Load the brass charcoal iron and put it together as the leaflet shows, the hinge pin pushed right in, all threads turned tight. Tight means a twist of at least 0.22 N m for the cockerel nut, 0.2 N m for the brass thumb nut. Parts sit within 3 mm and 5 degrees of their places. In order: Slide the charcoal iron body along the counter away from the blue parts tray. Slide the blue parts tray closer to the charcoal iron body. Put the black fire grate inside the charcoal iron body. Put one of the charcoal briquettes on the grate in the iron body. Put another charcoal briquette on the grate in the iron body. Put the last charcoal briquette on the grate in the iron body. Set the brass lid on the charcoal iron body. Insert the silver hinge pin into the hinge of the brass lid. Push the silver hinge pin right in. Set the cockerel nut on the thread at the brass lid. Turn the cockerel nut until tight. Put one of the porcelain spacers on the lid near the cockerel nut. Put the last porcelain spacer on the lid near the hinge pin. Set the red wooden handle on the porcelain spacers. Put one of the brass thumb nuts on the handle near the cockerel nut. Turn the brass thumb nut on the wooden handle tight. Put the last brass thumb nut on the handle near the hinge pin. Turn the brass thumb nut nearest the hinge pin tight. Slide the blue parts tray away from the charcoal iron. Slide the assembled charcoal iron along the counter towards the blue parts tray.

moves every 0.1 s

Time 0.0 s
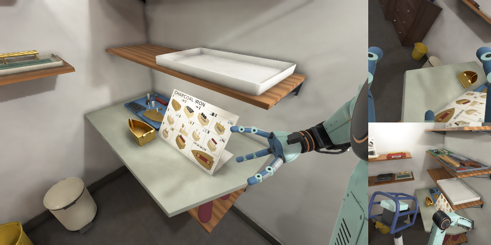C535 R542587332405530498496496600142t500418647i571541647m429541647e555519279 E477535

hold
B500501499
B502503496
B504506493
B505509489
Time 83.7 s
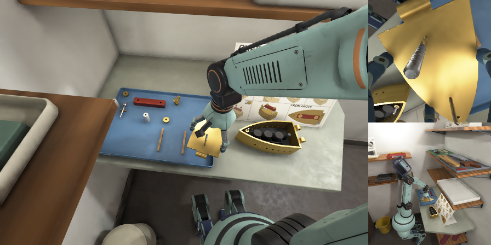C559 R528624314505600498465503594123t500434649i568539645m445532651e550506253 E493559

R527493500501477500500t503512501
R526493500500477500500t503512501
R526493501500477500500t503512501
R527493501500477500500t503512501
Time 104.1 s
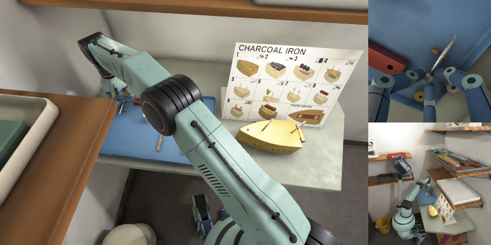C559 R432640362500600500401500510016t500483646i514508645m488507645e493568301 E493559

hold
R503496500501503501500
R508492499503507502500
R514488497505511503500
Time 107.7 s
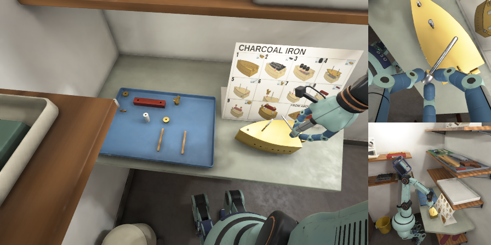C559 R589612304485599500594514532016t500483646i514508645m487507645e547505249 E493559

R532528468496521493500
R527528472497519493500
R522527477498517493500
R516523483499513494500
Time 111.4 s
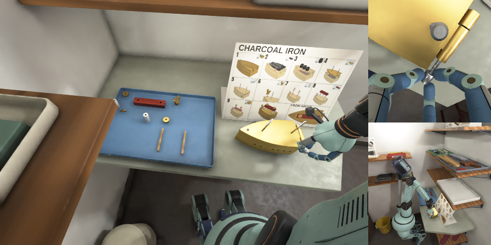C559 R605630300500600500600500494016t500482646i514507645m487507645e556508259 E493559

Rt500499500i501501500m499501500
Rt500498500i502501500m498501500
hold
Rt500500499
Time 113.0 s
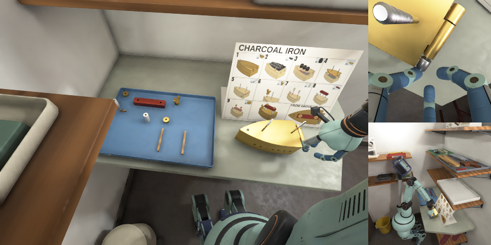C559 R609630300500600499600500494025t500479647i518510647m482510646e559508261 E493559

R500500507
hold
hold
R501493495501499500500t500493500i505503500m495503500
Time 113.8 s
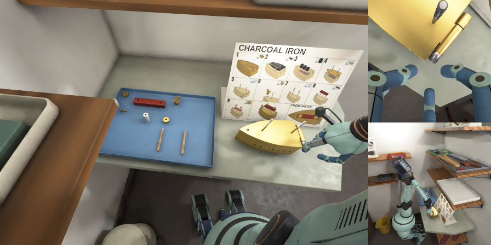C559 R605625299495599512600504508040t500471647i524514647m477513646e553506255 E493559

R466491504519475506500
R461493514517473504500t500501500
R458496525513472502500
R456498534508471498500
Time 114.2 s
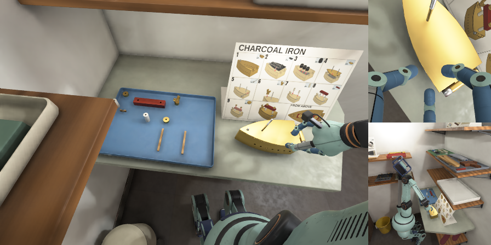C559 R588621305480593531588503547040t500472647i525514647m476514646e546505249 E493559

R457498538504471493500
R461498536502471488500
R465498532502471485500
R470497525504470485500
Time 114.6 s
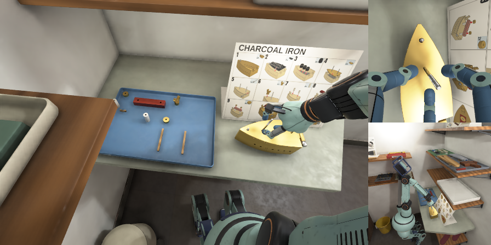C559 R573621318482595527564491577040t500472647i525514647m476514646e547505247 E493559

R474496517506470485500
R476495512507470485500
R477495508507470486500
R478495506507470486500
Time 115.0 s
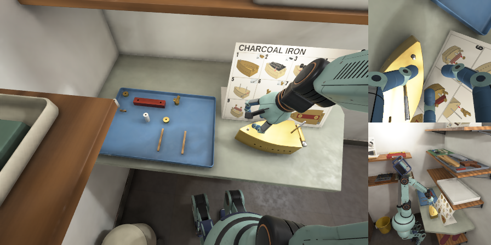C559 R562619325492595529520473594040t500472647i525514647m476514646e548504242 E493559

R478496506507470486500
R478497506507470486500
R478497507506471487500
R477498508505471487500
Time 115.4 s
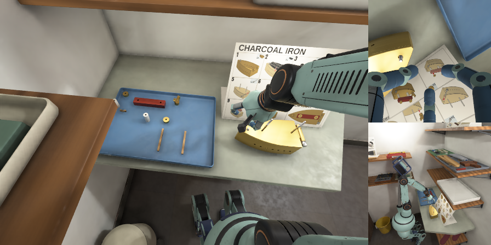C559 R553618328498593536470465589040t500472647i525514647m476514646e549504238 E493559

R476499509505470486500
R476500510504471487500
R474501511504471487500
R474502513503471487500
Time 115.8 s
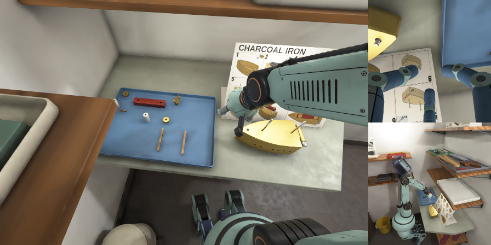C559 R542617333499591541427471562040t500472647i525514647m476514646e552504241 E493559

R473503514502471487500
R472504516501470487500
R471505517500470487500
R470506518499471487500
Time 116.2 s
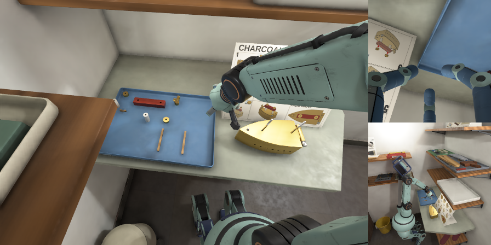C559 R530618339498590543403488522040t500472647i525514647m476514646e550505251 E493559

R469506519499471488500
R470507520498471489500
R470508521497470489500
R469509522496470489500
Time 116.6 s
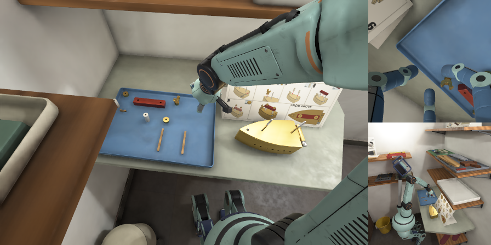C559 R517621348497592539403506477040t500472647i525514647m476514646e545509264 E493559

R468509522495470489500
R469510521495470491500
R470511520494469492500
R473512519494469493500
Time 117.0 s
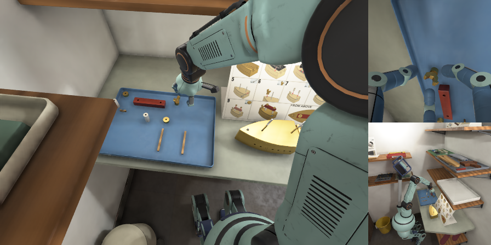C559 R503626357495596529425516436040t500472647i525514647m476514646e537516278 E493559

R475513517494471494500
R480512514495475495500
R486510510495480497500
R492506505497487499500
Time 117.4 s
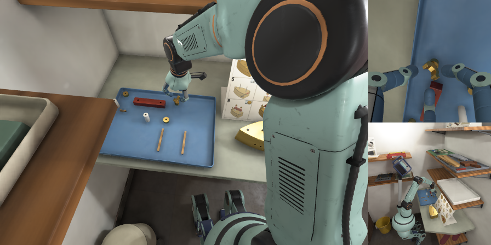C559 R493631363494598518459514410040t500472647i525514647m476514646e531524288 E493559

R495504503498493500500
R498502501499497500500
hold
hold
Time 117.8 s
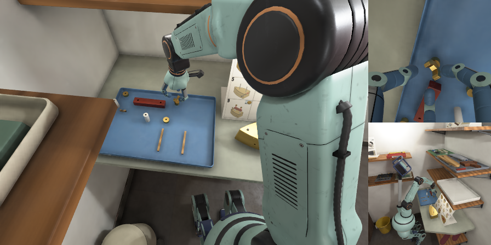C559 R491633365493599514468511406040t500472647i525514647m476514646e530526290 E493559

R501507499501501500500
R501515498500502500500
R500519499
R500520500
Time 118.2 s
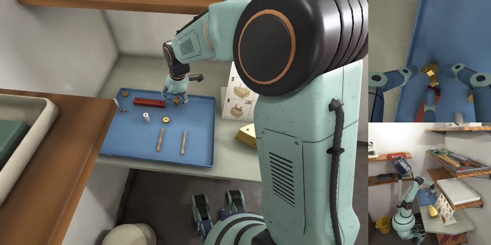C559 R491638364494599514466511407040t500472647i525514647m476514646e529527292 E493559

R500519500
R500515499
R500509499
R500503500
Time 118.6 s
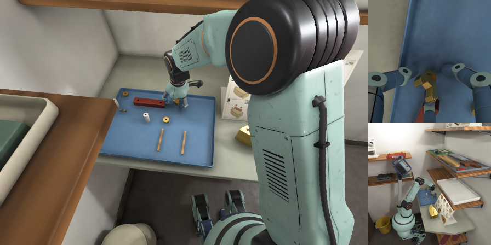C559 R491645364494599514466511406040t500472647i525514647m476514646e528530294 E493559

hold
Rt500505500i496498500m504498500
hold
Rt500505500i496498500
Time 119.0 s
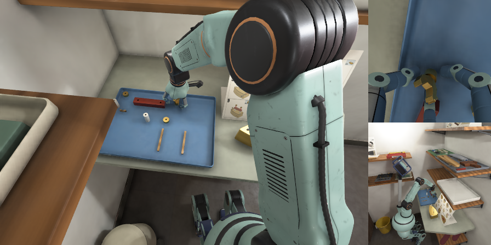C559 R491645364494599514466511407033t500476647i522513647m479512646e528530294 E493559

Rt500505500i496497500m504498500
Rt500505500i496497500m504498500
Rt500505500i496497500
Rt500505500i496498500m504498500
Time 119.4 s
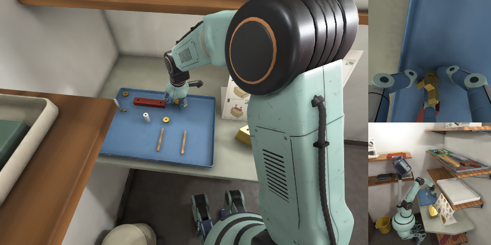C559 R491645364494599514466511407023t500481647i517510647m483510646e528530294 E493559

Rt500499500i496498500m504498500
Ri499500500m504498500
Rt500505498i494497497m505497497
Rt500512495i489494494m510494494
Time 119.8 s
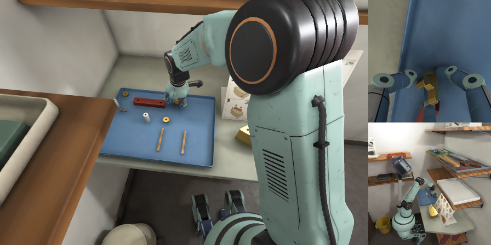C559 R491645364494599514466511406020t500482646i516509647m485509646e528530294 E493559

Rt500515493i483491490m515491490
Rt500511495m516492491
Rt500509496i483491491
Rm516494492
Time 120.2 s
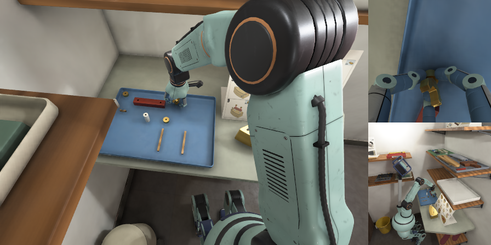C559 R491645364494599514466511407016t500486645i515508646m485507645e528530294 E493559

Ri483492491
hold
R500499500
R500494500
R500488500m516495492
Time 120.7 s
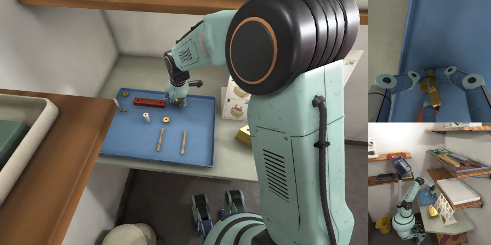C559 R491644364494599514466511407016t500486645i515508646m485507645e528529294 E493559

R500487500
R500489500
R500493500
Ri483493491m517495492
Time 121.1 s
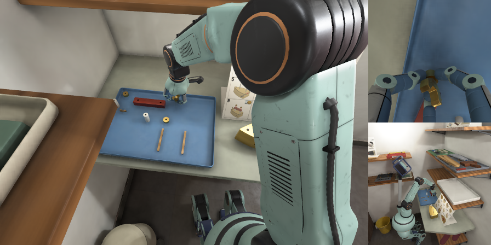C559 R491639364494599514466511407016t500486645i515508646m485508645e529528292 E493559

hold
hold
R503495497502504502500
R506489494505509503500
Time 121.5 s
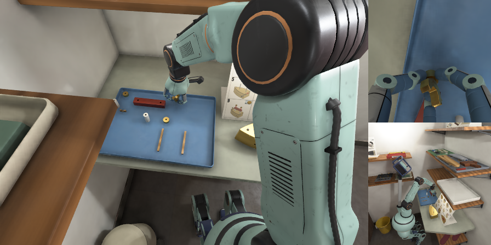C559 R492638363493599516464512407016t500486645i515509646m485509646e530526291 E493559

R512482490507515505500i483494491m518496491
R518478485508520508500
R527476479509524510500
R533475474509528511500
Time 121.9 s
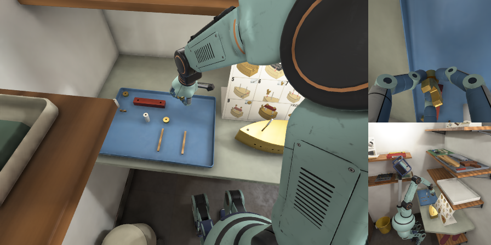C559 R498631359489595528442517421016t500487645i515509646m486510646e538516278 E493559

R538476471506529511500
R540478469504530512500
R543480468501531512500
R544483468499531511500t500507497i482494491
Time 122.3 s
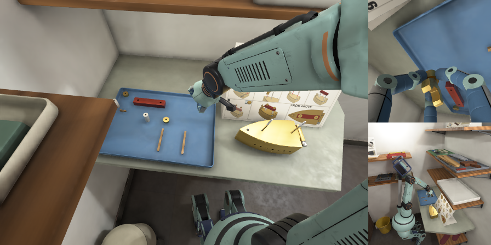C559 R517619344489590543408507461016t500487645i515509646m486510646e549507256 E493559

R546487469498531511500
R547491469496531511500
R546494471493530510500
R545497473491530510500
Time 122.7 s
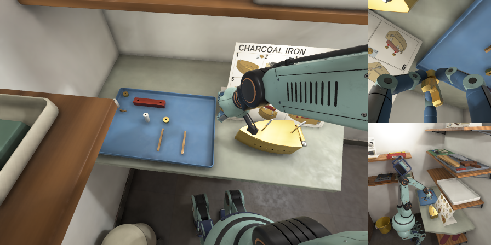C559 R537615331494590542401490507016t500487645i515510646m486510646e552504237 E493559

R541500476488530509500
R536503480485528507500
R530506486485525505500
R522509491486520503500
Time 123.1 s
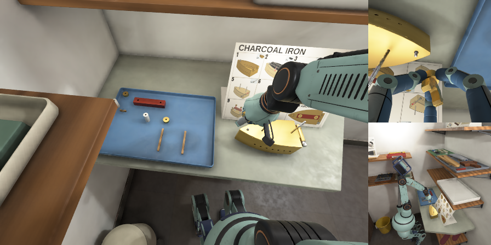C559 R553616321498596526415484550016t500487645i515510646m486510646e549504235 E493559

R514508494489515502500t500506497i481495490
R507506497493509501500
R503503499497504500500
R501501500m517496492
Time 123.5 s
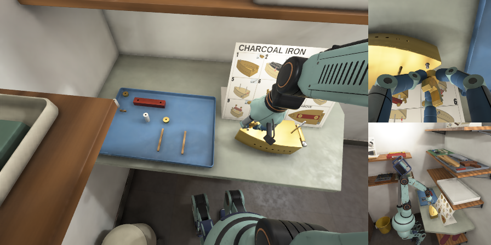C559 R557619319499599515424489564016t500487645i515510646m486510646e549504241 E493559

hold
Rt500505498
R500500500
R502505500498500501500m518496491
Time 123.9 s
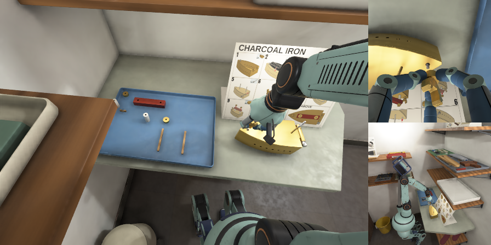C559 R558619319499599515424489564017t500487645i515510646m486510646e549504241 E493559

R503509501497500502500
R503511502497500502500
R503510501498500501500
R502509500
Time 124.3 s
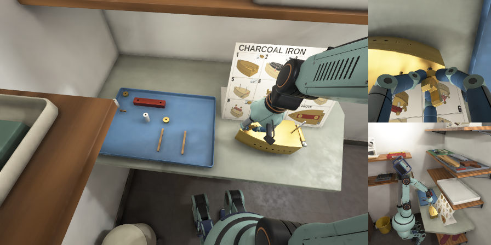C559 R559624319497599511424490564017t500487645i515510646m486510646e549505247 E493559

R501507500
R500504500
hold
hold
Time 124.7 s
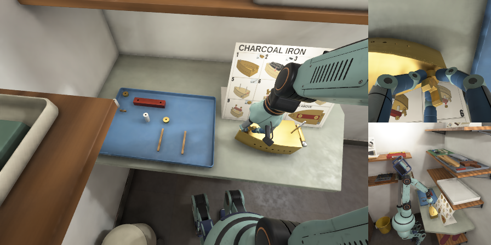C559 R559626319497599511424490564017t500487645i515510646m486510646e549505249 E493559

R500499500
hold
R500501500
R500503500t500504498i486495493m513496494
Rt500501499i495499498m505499498
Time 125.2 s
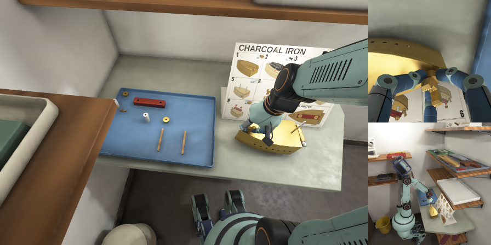C559 R559626319497599511424490564017t500487645i515510646m486510646e549505249 E493559

Rt500499500i501500500m499500500
Rt500497500i503502500m497502500
Rt500495500i504502500m496502500
Rt500487501i509505500m491505500
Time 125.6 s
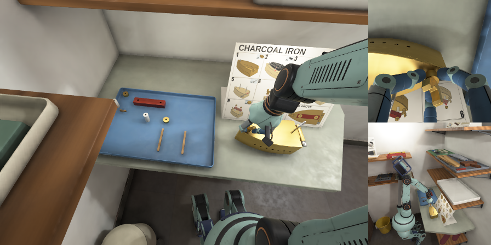C559 R559626319497599511424490564023t500484645i518512646m483511646e549505249 E493559

Ri507503500m492504500
Rm495502501
Ri501500500
hold
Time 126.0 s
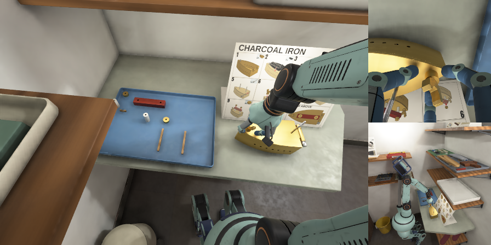C559 R559626319497599511424490564040t500472646i524515646m476515647e549505249 E493559

R500500501499499499500t500497500i503501500m497501500
R499496504497497495500
R499492508496495490500t500497500
R499491510496493488500
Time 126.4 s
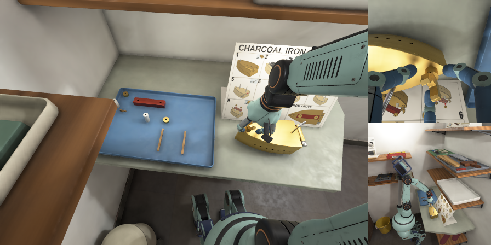C559 R559625321504600508421499561045t500470646i527515646m474516647e550505250 E493559

R499492510495493487500
R496494509495494487500
R493496508496494488500
R491498499497496493500
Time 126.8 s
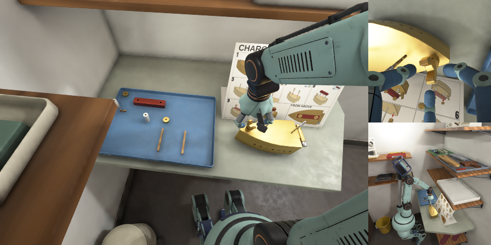C559 R558622324521598503417516553046t500469647i527516646m473516647e550507255 E493559

R491500489
R492500487
R492500489
R489501492
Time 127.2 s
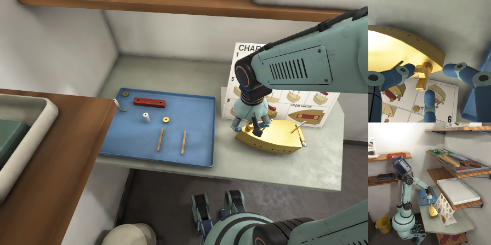C559 R554622320525597502416521551047t500468647i527516646m473516647e550506253 E493559

R487501495
R487500500t500502500
R488500504t500503500
R489500507t500504499
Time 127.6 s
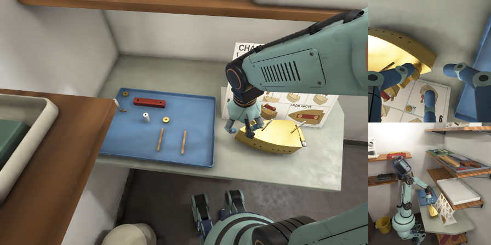C559 R549622320525597501416521551048t500466647i527516646m473516647e550506254 E493559

R492500510t500505499
R495500512
R499500513t500505499
R504500513
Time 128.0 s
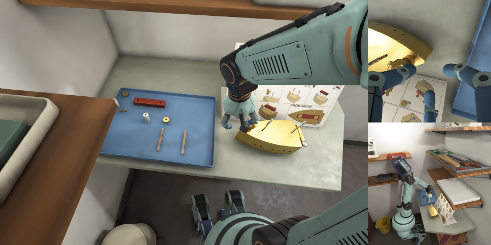C559 R547622324525597501417521551047t500469647i527516646m473516647e549507258 E493559

R508500511t500503499
R511500508t500501499
R513500504
R512500500t500497500
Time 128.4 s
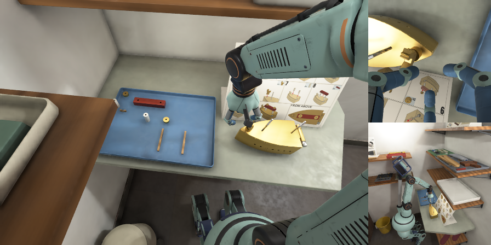C559 R551622328524597501417520551043t500474645i527516646m473516647e549508260 E493559

R512501497t500496501
R511501493t500494502
R509501490t500493502
R506501488t500491503
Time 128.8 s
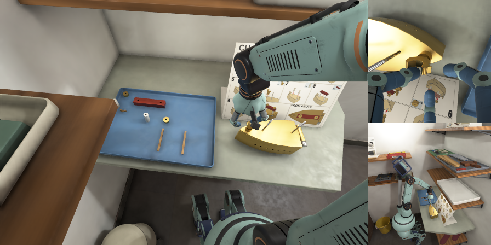C559 R555622326524597501417520551042t500476644i527516646m473516647e549507257 E493559

R503501486t500489504
R499501486t500486504
R494501486t500485504
R491502488t500484504
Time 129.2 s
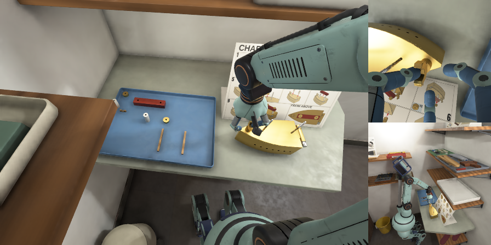C559 R554621321525597502416520551043t500474645i527516646m473516647e550506253 E493559

R489502491t500484504
R488502497
R488502501
R489502504t500498501
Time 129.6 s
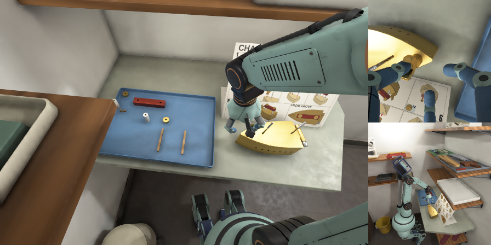C559 R549622320525597502416521550054t500458649i527516646m473516647e550506253 E493559

R491501508t500504500
R494501511t500509499
R497501514t500515498
R501500516t500520497
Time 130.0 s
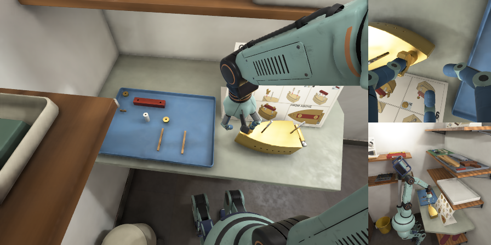C559 R547622324525597501417521551057t500454649i527516646m473516647e549507258 E493559

R505501513t500520496
R509500509t500518496
R511501505t500515496
R512501502t500510497
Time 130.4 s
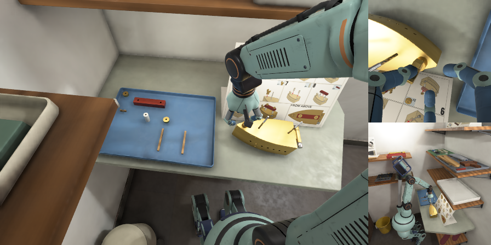C559 R551622328525597501417521551044t500473645i527516646m473516647e549508260 E493559

R512501499
R511501496501499500500t500499500
R510500493t500494502
R506500490t500491503
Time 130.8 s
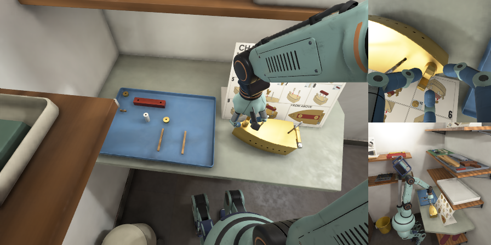C559 R555622325525597502417520551041t500477644i527516646m473516647e549507257 E493559

R501501488t500492503
R500500492
R500500497
Rm502498499
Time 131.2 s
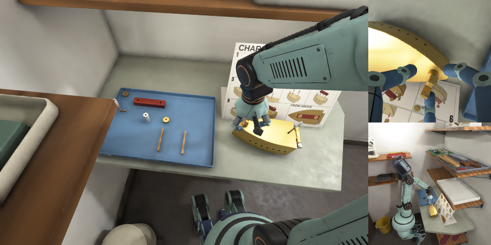C559 R556622322525597502416520551048t500470647i527516646m471517647e550506254 E493559

Rt500499500m503498499
R500499500m503497499
R500495499m504497499
R500490499
R500488499m505496499
